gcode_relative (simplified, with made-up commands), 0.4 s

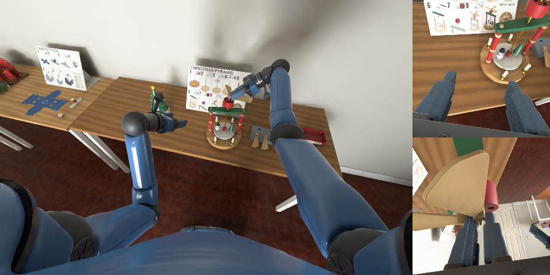R 720 -97 326, -1 77 -64, -100 -1 0, 13. L 552 153 322, 67 -37 -64, -48 -88 0, 65. Base. Head 3 54. Camera 103 4 826, 58 3 -81, 5 -100 0

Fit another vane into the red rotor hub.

T1 G91 G1 X0.0 Y0.0 Z-0.3 A0.0 B0.0 C0.0 S22.8
